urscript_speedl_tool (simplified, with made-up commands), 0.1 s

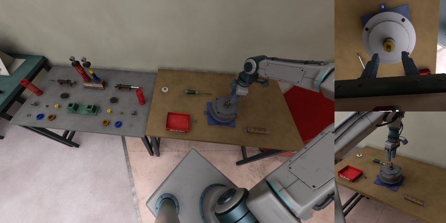R 363 593 433, -1 100 0, -24 0 -97, 46. Base. Head 44 60. Camera 790, 0 87 50, 100 0 0

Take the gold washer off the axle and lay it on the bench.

speedl(in_tool([0.009, -0.011, -0.002, 0.00, 0.00, 0.00]), a=5)
rq_move(148)
set_base([0.000, 0.000, 0.00])
set_head([0.00, 0.00])
